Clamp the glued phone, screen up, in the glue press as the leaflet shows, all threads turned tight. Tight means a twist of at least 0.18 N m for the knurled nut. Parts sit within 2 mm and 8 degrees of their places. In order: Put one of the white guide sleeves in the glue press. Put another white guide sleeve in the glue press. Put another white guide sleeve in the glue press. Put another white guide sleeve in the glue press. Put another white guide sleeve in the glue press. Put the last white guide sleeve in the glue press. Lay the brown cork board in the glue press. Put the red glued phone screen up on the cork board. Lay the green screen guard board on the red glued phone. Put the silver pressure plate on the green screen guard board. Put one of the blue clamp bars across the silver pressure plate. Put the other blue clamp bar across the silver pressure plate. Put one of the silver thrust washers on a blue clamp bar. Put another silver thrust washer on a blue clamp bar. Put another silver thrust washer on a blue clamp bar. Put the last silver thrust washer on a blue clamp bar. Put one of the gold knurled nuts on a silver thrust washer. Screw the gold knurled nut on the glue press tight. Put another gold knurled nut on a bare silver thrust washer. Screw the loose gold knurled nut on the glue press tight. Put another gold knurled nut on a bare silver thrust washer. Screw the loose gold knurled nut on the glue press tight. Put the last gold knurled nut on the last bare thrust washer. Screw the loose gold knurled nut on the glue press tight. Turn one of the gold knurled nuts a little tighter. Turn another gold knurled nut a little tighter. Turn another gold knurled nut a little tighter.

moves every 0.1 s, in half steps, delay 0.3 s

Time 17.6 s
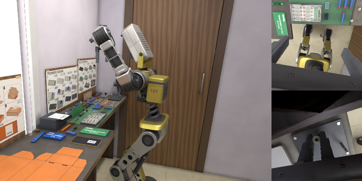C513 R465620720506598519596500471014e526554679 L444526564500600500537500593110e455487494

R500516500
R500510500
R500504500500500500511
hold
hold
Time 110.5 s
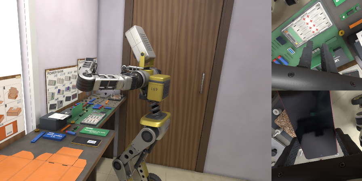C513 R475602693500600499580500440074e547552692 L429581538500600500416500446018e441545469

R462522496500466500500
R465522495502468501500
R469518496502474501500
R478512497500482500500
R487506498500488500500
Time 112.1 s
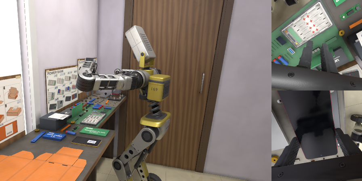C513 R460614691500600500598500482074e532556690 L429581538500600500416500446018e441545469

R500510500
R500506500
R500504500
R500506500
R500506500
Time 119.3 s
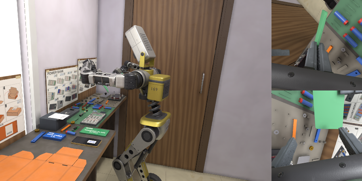C513 R454575643438574477433433468088e548553692 L440578619561578516424563482003e425551542

hold
R500500500
hold
hold
hold
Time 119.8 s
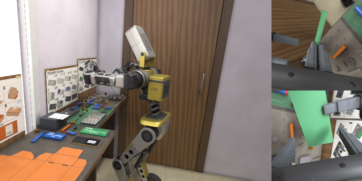C513 R455572641432570479433428479088e550553692 L445576627567572521432570479003e427552548

R495506497
R487514494
R478524490499500502500
R470532487
R471530490
R476524493
R484516494
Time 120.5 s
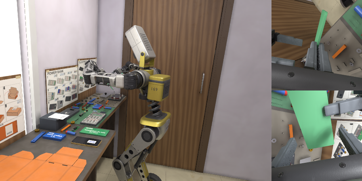C513 R452575640431569478434428479088e547554692 L445576627566572521431570479003e427552548

R489512498
R494506498
hold
hold
R500500500500500500481
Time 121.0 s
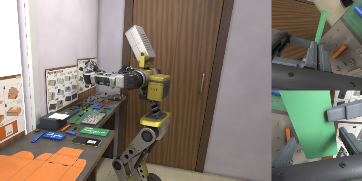C513 R446581638431569478434428479088e541558691 L445576627566572521431570479003e427552548

hold
hold
hold
hold
R500500500500500500493
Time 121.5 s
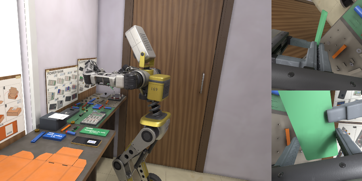C513 R446582638431569478434428479074e541558691 L445576627566572521431570479003e427552548

R500500500500500500504
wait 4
L500500500500500500515
hold
hold
hold
L498496499
L491488496
L478476493
L468466490
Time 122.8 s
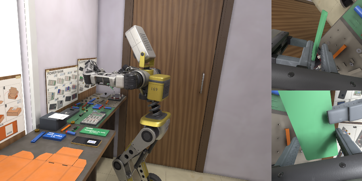C513 R446582638431569478434428479074e541558691 L445576627566572521431570479018e427552548

R502500501502496501500 L466464489
R501502506504492501500 L474472492
R502506511507486500500 L483484496499500502500
R504508512509480501500 L494494498498500506500
R505510518512474501500 L497500501497498512500
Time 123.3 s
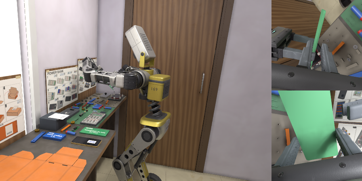C513 R446582638431569478434428478074e541558691 L439569625566572521431570479018e427548548

R507514522512468501500 L496504499495500518500
R506514523514466500500 L494506498491500525500
R506514523516466501500 L494506498490500529500
R507514522516466501500 L494504498490500532500
R509516523514464500500 L492504497490500532500
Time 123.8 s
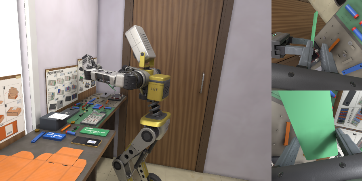C513 R447584642436571471441430459074e545558692 L437568625560577519426563477018e428544549

R508516524516464501500 L492504497489500534500
R508514524516466501500 L492502497489500534500e509464504
R509514523516466501500e493496500 L492502497490500532500
R508514524514464500500 L492502497490500532500
R505516525516464501500 L492502497490500532500
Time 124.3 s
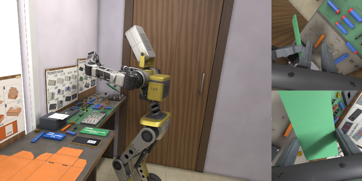C513 R449588648447576462459438433074e546558692 L435569624535593511411537472018e429537550

R508516524516466501500 L492500497491500528500
R508516524516466501500 L494500498493500522500
R508514524514466500500 L497500498496500514500
R508516524514466500500 L498500499497500508500
R508514527516466501500
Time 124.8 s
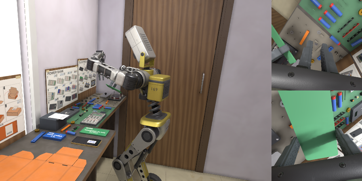C513 R451592654459581458484448416074e544558692 L433569623507600503405508470018e432529551

R508516527516466501500
R508516527516464501500
R507516526514464500500
R507514526514466500500
R508514527516466501500
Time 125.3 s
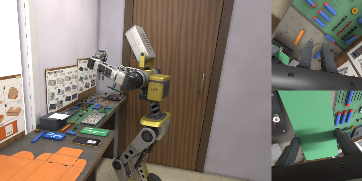C513 R453596661471586459512460409074e540559691 L432569623500600500405500470018e433528552

R508514527516466501500
R507514529516466501500
R507516529516466501500
R507516529516466501500
R505514528514466500500
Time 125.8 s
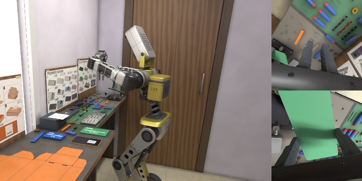C513 R455600669484592464542473413074e536559691 L433569623500600500405500470018e433528552

R505514528514466500500
R507514529516466501500
R507514529516466501500
R504514529514466500500
R504514529514466500500
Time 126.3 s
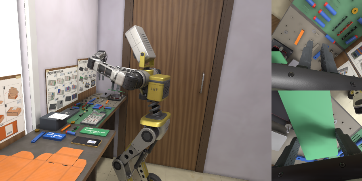C513 R457604676493596473568485428074e532559690 L432569623500600500405500470018e433528552

R506514531516464501500
R506514531516464501500
R504514529516466501500
R504512527513468502500
R505512525512472501500
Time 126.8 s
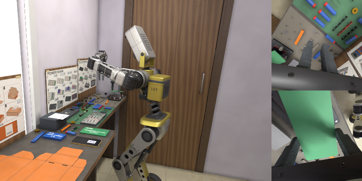C513 R458608684499599486587494452074e531559690 L432569623500600500405500470018e433528552

R505510521512478501500
R503508514509482501500
R501504510504488501500
hold
hold
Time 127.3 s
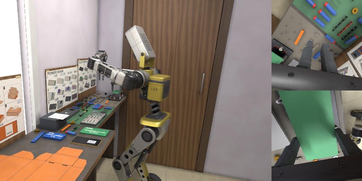C513 R460611691500600498597499477074e532559690 L432569623500600500405500470018e433528552

hold
hold
R499506497
R499514497503500499500
R501526498
R500534500e498506499
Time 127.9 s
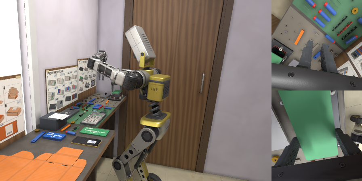C513 R460612692500600500598500482074e532559690 L432569623500600500405500470018e433528552

R500532500e498506499
R500520500e503504499
R500512500
R502506501
R500506500
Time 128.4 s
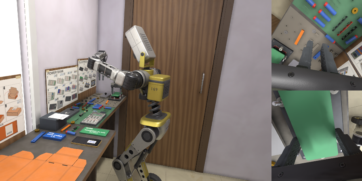C513 R460619692500600501598500482074e531560690 L432569623500600500405500470018e433528552

R500506500
R500508500
R500508500
hold
hold
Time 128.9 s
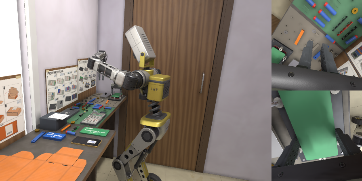C513 R460621692500600501598500482074e531561690 L432569623500600500405500470018e433528552

hold
R500500500
R500502500
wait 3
R500500500500500500511
hold
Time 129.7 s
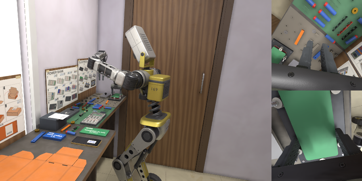C513 R460622692500600501598500482074e531562689 L432569623500600500405500470018e433528552

hold
hold
R500494500
R500482500
R500460500
R499436502
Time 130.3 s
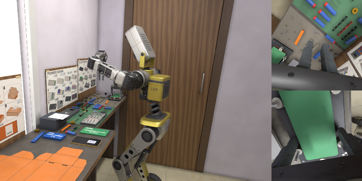C513 R460622692500600501598500482085e531562689 L432569623500600500405500470018e433528552

R488436507504496501492
R471456514512486501500
R456480523516478501490
R448494528519474501500
R444500530522472503490
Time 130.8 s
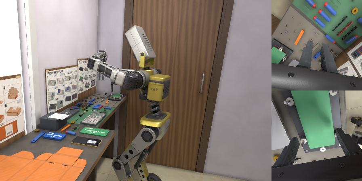C513 R458610693500600503599501485077e531558690 L433569623500600500405500470018e433528552

R442502529523470501500
R441500530523472501490
R441500530522472503500
R445500528522472503492
R451500527521474502500
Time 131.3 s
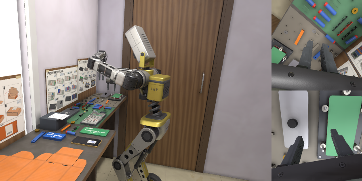C513 R444609700496598521599502510047e519556686 L433569623500600500405500470018e433528552

R459500521516480501497
R472500513511488502500
R486500507506494502500
R495498504
R499498502500498500500
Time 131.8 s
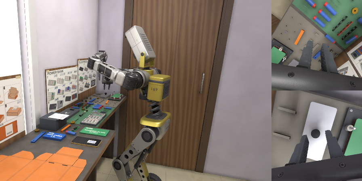C513 R431609707488593536595500532036e510556682 L432569623500600500405500470018e433528552

hold
R500500500
R500506500
R500516500
R500530500
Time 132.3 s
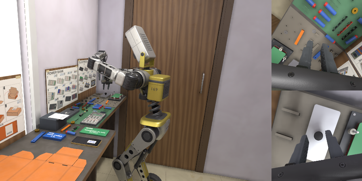C513 R430608708487592537594500534036e509556681 L432569623500600500405500470018e433528552

R500546500
R500548500
R500536500
R500524500
R500518500
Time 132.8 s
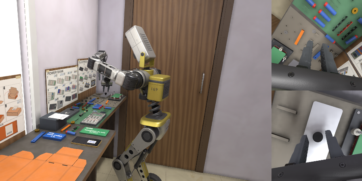C513 R430616708487592537594500534036e508558681 L432569623500600500405500470018e433528552

R500514500
hold
hold
R502500501500500500480
hold
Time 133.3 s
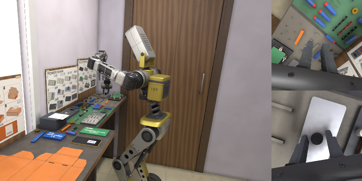C513 R429621708487592537594500534036e508561680 L432569623500600500405500470018e433528552

R500500500
hold
R500498500
R500488500500500500490
R502472501
R508444498
R521424495
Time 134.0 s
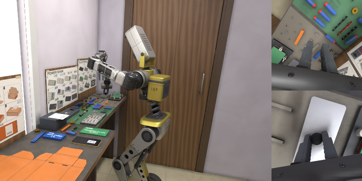C513 R430621708487592537594500534023e508561680 L432569623500600500405500470018e433528552

R549430487
R580450481
R598476479
R602490477
R598500476498502499500
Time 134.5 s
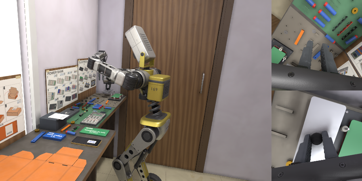C513 R437607706487592537594500534023e514555684 L432569623500600500405500470018e433528552

R587502479
R560508485
R532514492
R511512498
hold
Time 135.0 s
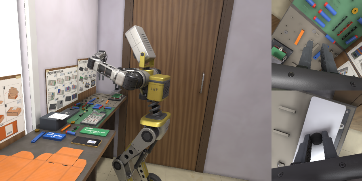C513 R462605700487592537594500533023e538554692 L433569623500600500405500470018e433528552

hold
R492500497
R484506494
R483522493
R486534496501498498500
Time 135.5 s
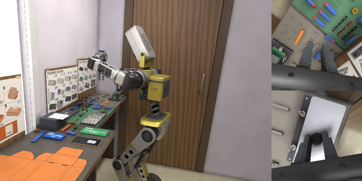C513 R464607700487592537594500533023e542554692 L432569623500600500405500470018e433528552

R492534497
R497524498
R500514500
R500508500
R500504500
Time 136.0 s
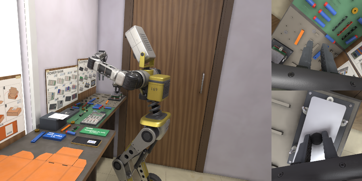C513 R460614699488592537594499534023e538557691 L432569623500600500405500470018e433528552

R500504500
R500504500
hold
hold
hold
